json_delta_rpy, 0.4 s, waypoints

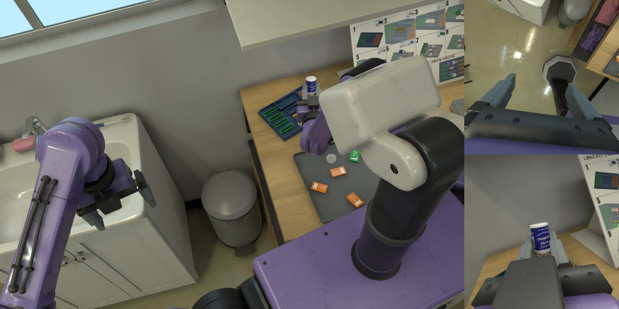R 661 -256 928, 89 -45 -3, -45 -89 0, 31. L 340 341 1205, 0 0 -100, 0 -100 0, 94. Base. Camera -71 197 1827, 56 -12 -82, -39 -91 -14

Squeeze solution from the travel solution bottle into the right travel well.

{"right": {"position": {"x": -0.1, "y": 0.0, "z": 0.4}, "grip": 0.01}, "left": {"position": {"x": -0.1, "y": -0.1, "z": 0.0}}}
